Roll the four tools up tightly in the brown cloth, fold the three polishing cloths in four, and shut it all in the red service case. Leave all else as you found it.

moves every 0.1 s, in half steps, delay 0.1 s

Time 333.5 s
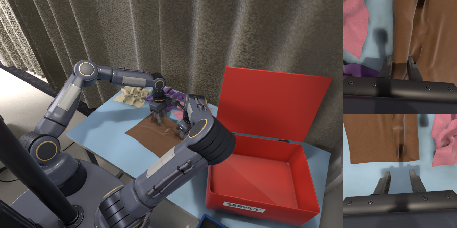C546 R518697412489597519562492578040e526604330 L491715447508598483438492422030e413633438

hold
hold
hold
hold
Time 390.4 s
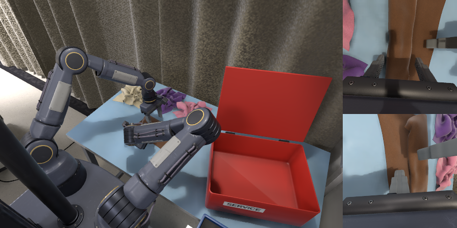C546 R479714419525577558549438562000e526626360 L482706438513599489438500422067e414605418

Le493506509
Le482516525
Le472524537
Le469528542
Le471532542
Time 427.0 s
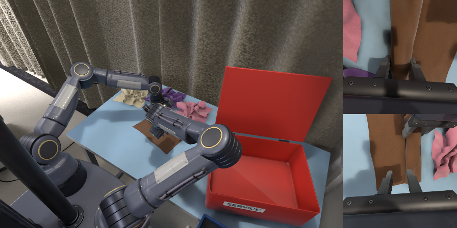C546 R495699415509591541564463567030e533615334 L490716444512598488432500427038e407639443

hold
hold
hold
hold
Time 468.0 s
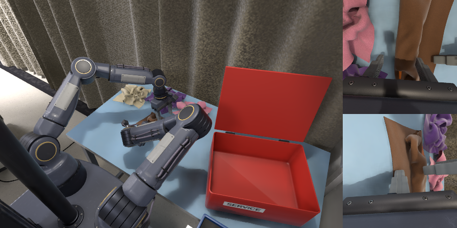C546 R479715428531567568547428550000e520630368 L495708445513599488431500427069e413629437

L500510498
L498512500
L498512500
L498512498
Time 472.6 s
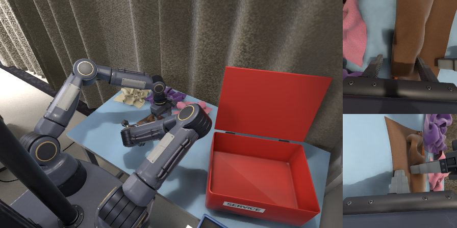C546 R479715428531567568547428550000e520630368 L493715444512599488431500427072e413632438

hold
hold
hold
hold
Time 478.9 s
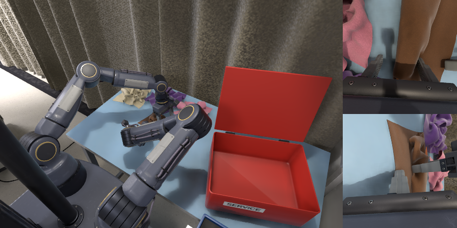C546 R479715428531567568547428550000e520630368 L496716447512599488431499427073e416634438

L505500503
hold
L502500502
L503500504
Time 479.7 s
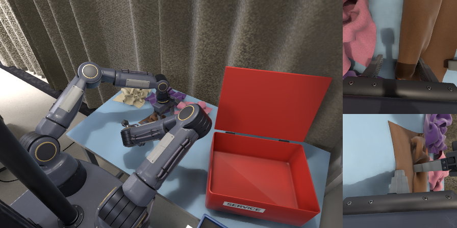C546 R479715428531567568547428550000e520630368 L497716448512599488431499427073e417635437

hold
hold
R500498498
R502494498
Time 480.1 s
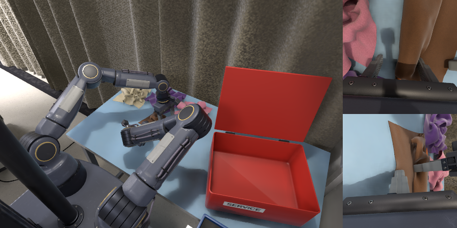C546 R479715428531567568547428550000e520630368 L497716448512599488431499427073e417635437

R510488496498500500500
R521482492496502501500
R540478485490506502500
R557480480486508502500
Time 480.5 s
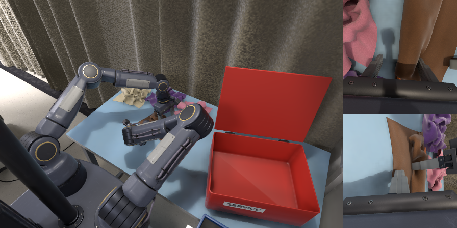C546 R482713428531569566548429552000e522625363 L497716448512599488431499427072e417635437

R569484478484508503500
R573488477482508503500
R573494479482508503500e523478445
R568500482484508503500
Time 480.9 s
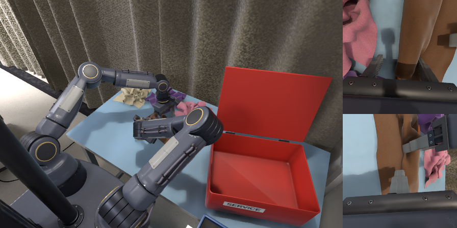C546 R496710423533577555553437557000e527618351 L497716448512599488431500427072e417635437

R560506485486506502500
R545510492490504502500
R526516496494502501500
R510518498
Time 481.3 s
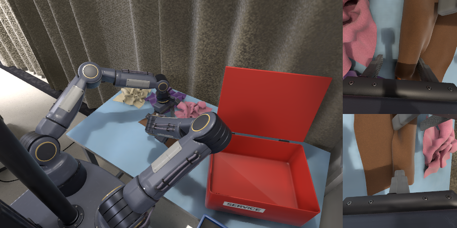C546 R507711421533581547556442560000e529617346 L497716448512599488431500427072e417635437

R502514500
R500508500
R500506498498502500500
hold
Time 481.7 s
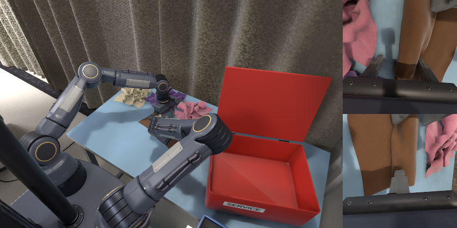C546 R508713421534582547556443560000e530619347 L497716448512599488431500427072e417635437

hold
hold
hold
hold
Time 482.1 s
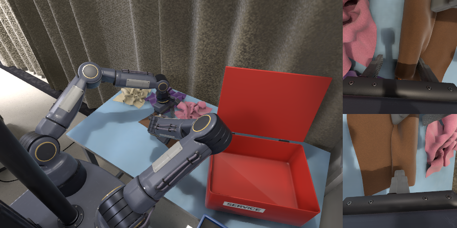C546 R508713421534582546556443560000e530619347 L497716448512599488431500427072e417635437

hold
hold
R500504498
R500502498
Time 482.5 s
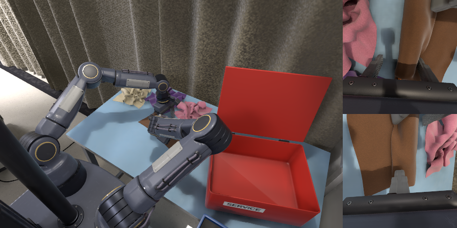C546 R508713421534582546556443560000e530619347 L497716448512599488431500427072e417635437

hold
R500502498500500500500
R498500498
hold
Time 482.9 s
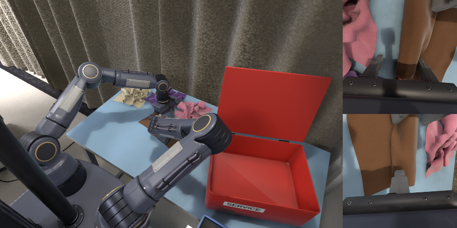C546 R508713421534582546556443560000e530618346 L497716448512599488431499427072e417635437

hold
hold
hold
hold
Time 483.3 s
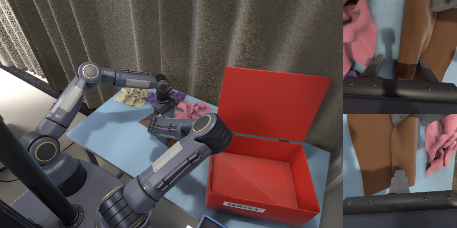C546 R508713421534582546556443560000e530618347 L497716448512599488431499427072e417635437

R502500502
R505500503
R505502505
R505500505
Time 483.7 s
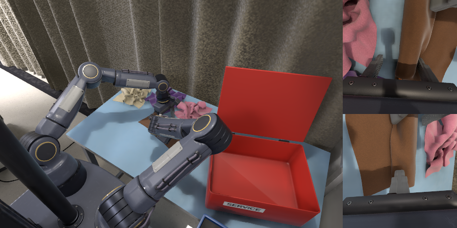C546 R509713422534582546556443560000e530618346 L497716448512599488431500427072e417635437

R505500505
R505500505
R503500506
R503500506
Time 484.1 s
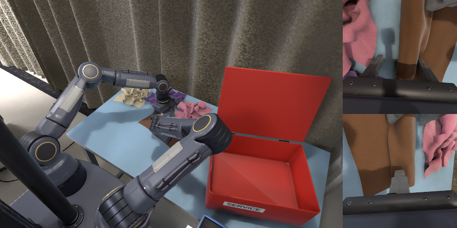C546 R510713423534582546556443560000e530619347 L497716448512599488431500427072e417635437

R505500505
R505500505
R505500505
R503500506
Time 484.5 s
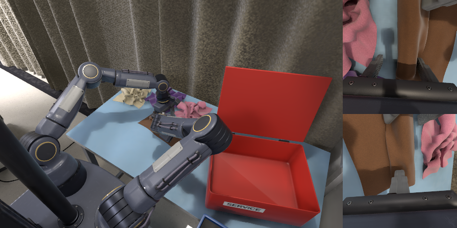C546 R511713424534582546556443560000e530619347 L497716448512599488431500427072e417635437

R505500505
R505500505
R505500507
R505500505
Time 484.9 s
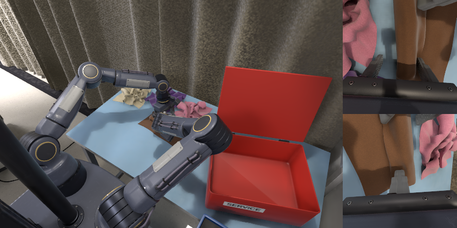C546 R512713425534582546556443560000e530619347 L497716448512599488431500427072e417635437

R503500504
hold
hold
R498494498
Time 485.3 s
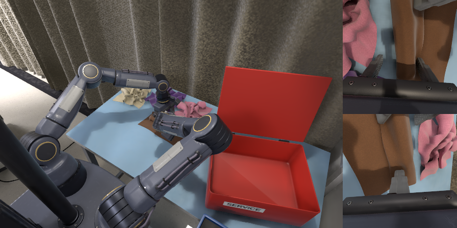C546 R513714426534582546557443560000e530620347 L497716448512599488431500427072e417635437

R498490498500500500510
R498482498498498500500
R500480498496496503522
R502480500491494506500
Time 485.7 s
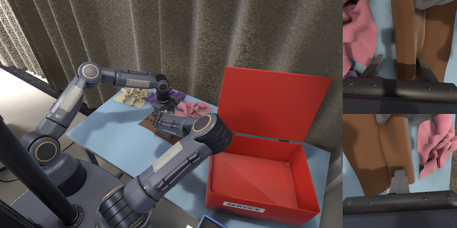C546 R513711426533583546556444561000e530618346 L497716448512599488431500427072e417635437

R506482499485492509535
R506486501482490511500
R509490503480488512523
R509490503478488514500
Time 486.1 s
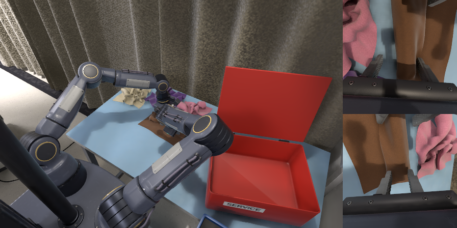C546 R514708426525589538556455570042e530617343 L497716448512599488431500427072e417635437

R508492501478488514515
R506496501478492514500
R506500501476494514515
R504502499474498515500
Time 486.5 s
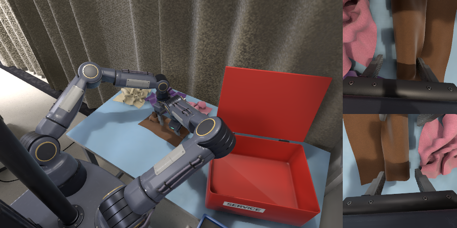C546 R516707427513596525554472579071e532621345 L497716448512599488431500427072e417635437

R502504498474500515506
R502504498476500514500
R502504500480500514500
R502502500485500509500
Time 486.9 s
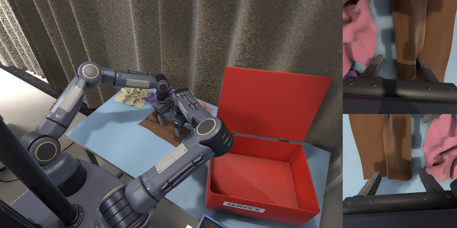C546 R517708427503600507555492583084e533626350 L497716448512599488431500427072e417635437

R500502498489500506500
R500500498e502516510
hold
hold
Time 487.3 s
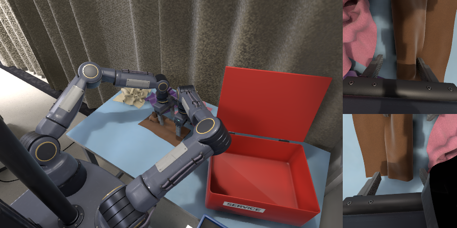C546 R517709427498600501555500583084e533629352 L497716448512599488431500427072e417635437

hold
hold
R498504498
R498512498
R498520500 L498500498500498500500
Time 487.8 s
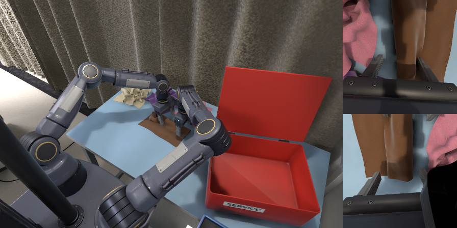C546 R517709427499600501555500583084e533629352 L497716448512599488431500427072e417635437

R498524500 L498500498500494498497
R498520500 L498500498502488498500
R498518498500500500497 L498500498502484498500
R500514498 L498500498502480500497
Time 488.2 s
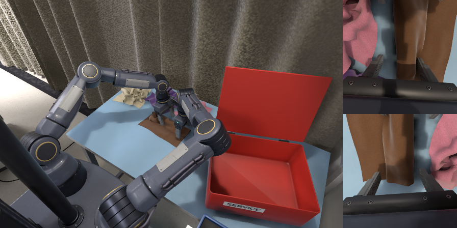C546 R517714427499600501555500583084e533631353 L497716448513598489436500423069e416634437

R500512498 L497500496500482500500
R500506500 L497500494500488498497
L495500495
R500498502500500500497 L495500495500498500497
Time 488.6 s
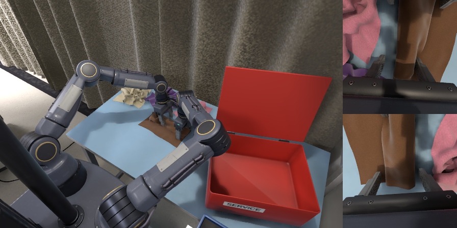C546 R518716427499600501556500583081e533632354 L497716448515598490444500417063e415632437

L495500495
R500498502500500500497 L495500495502500500497
L495500495
R498500500500500500497 L495500495500500498497
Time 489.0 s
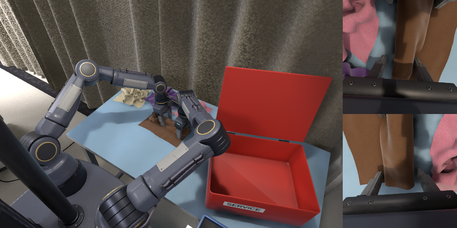C546 R518716428499600501556500583075e533633354 L496716447515599491444500417057e415632437

R498500500 L495500493
R500498500500500500497 L495500493500500500497
R500498500 L495500493
R500498502502500500497 L495500495500500500497
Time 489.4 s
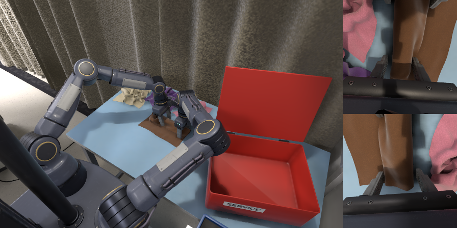C546 R518716428498600501556500583069e533633354 L495716446515598490444500417051e414631437

R500498502 L495500495
R500498500500500498497 L497500494500500500497
R500498500 L497500496
R498498500500500500497 L498500498502500500497
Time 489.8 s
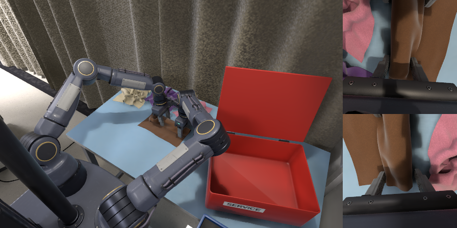C546 R518716429499600501556500583063e533633355 L495716445514598490444500417045e414631437

hold
R500498498500500500497 L500500498500500500497
hold
R500498498500500500497
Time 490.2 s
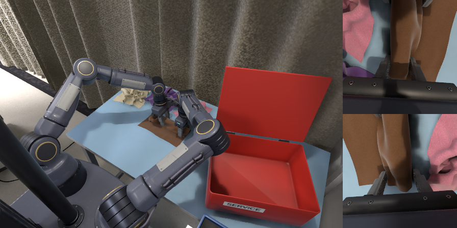C546 R518716429499600501556500583057e533633355 L494716445514599491444500417039e414630437

R498498498
R498498498500500500497
hold
R498498500500500500497
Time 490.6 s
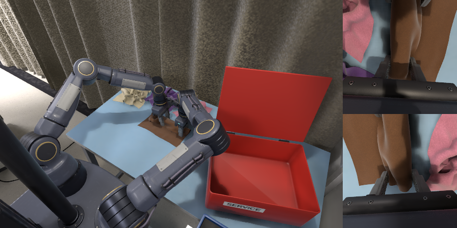C546 R518716429499600501555500583051e533633355 L494716445514599490444500417039e414630437

hold
hold
R500500498500500500497
hold
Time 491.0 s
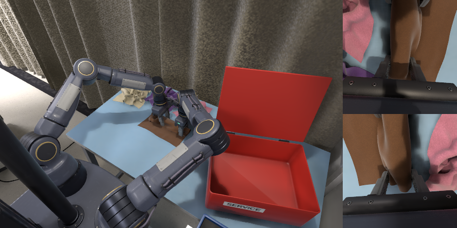C546 R518716429499600501555500583045e533633355 L494716445514599490444500417039e414630437

R500498498500500500497
R498498498
hold
R498498498502500500497
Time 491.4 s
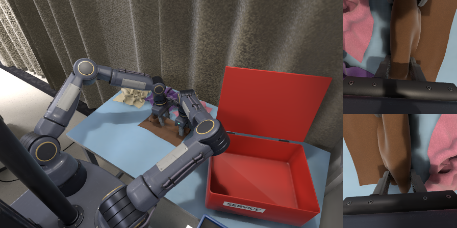C546 R518716429498600501555500583042e533633355 L494716445514599490444500417039e414630437

hold
R500498498500500500497
hold
hold
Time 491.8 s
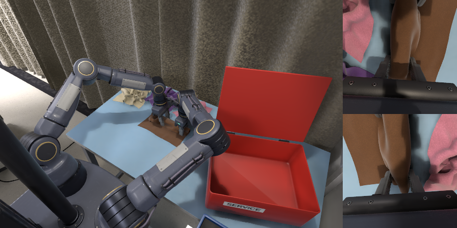C546 R518716429498600501555500583036e533633355 L495716445514599490444500417039e414630437

hold
R500500500500500498497
hold
R498498498500500500497
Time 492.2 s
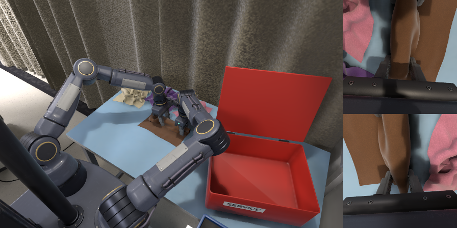C546 R518716429499600501555500583033e533633355 L495716445514599490444500417039e414630437

hold
R498498498500500500497
hold
hold
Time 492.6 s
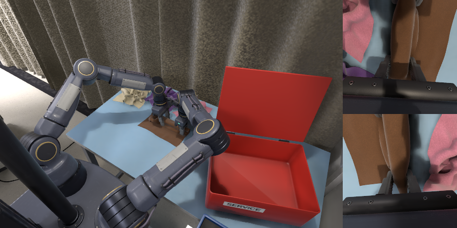C546 R518716429499600501555500583027e533633355 L495716445514599490444500417039e414630437

hold
hold
hold
hold
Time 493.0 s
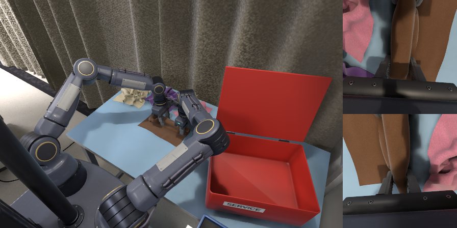C546 R518716429499600501555500583027e533633355 L495716445514599490444500417039e414630437

hold
hold
hold
hold
hold
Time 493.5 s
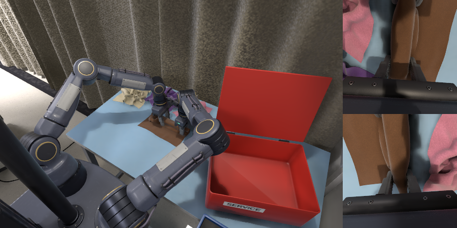C546 R518716429499600501555500583027e533633355 L495716445514599490444500417039e414630437

hold
hold
hold
R500498498502500500497 L500500498502500498497
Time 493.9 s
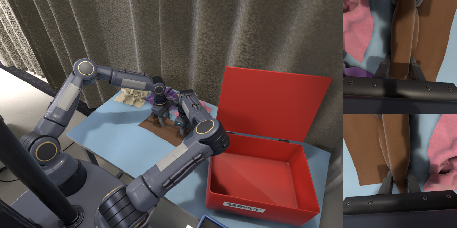C546 R518716429499600501555500583027e533633355 L495716445514599490444500417039e414630437

L500498498
R498496498506500499500 L500498498505500495500
R496496499510500496500 L502496498509500492500
R498494498515500491500 L500494498514500489497
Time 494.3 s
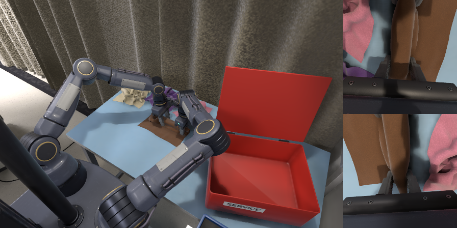C546 R518716429499600503555497583024e533632353 L495716445516598492444503417036e413629436

R498494498520500488500e506482477 L500494498518500489500
R500494498524500488500 L498494498522500486500
R498492498524500488500 L498494498522500486500
R498494498522500488500 L498492498522500484500
